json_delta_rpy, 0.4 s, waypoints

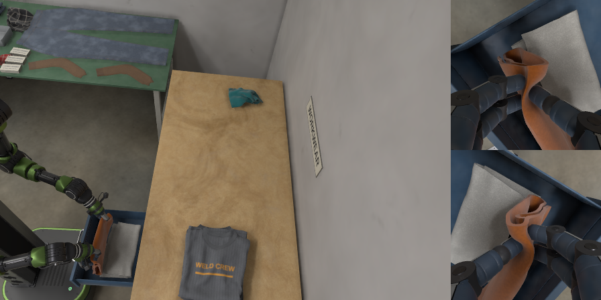R 404 -119 827, 14 0 -99, -83 -54 -12, 3, tips 0 -10 145, 12 9 145, -12 10 146. L 407 91 829, 14 0 -99, 81 -57 12, 2, tips 0 11 145, 12 -8 146, -12 -7 146. Base. Camera 859 -561 2432, 8 57 -82, 99 1 10

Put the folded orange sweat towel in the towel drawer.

{"right": {"position": {"x": 67.2, "y": -0.9, "z": -78.2}, "rotation": {"roll": 0.4, "pitch": 1.8, "yaw": -1.4}, "grip": 0.00, "thumb": {"thumb_x": 0.0, "thumb_y": 27.3, "thumb_z": -16.6}, "index": {"index_x": 0.0, "index_y": -20.1, "index_z": -9.6}, "middle": {"middle_x": 0.0, "middle_y": -21.9, "middle_z": -10.6}}, "left": {"position": {"x": 66.5, "y": -0.4, "z": -78.7}, "rotation": {"roll": 0.0, "pitch": 1.4, "yaw": 1.5}, "grip": 0.00, "thumb": {"thumb_x": 0.0, "thumb_y": -27.9, "thumb_z": -16.3}, "index": {"index_x": 0.0, "index_y": 20.9, "index_z": -10.3}, "middle": {"middle_x": 0.0, "middle_y": 21.5, "middle_z": -10.9}}, "base": {"forward": 0.0, "left": -0.1, "turn_left": 0.0}}
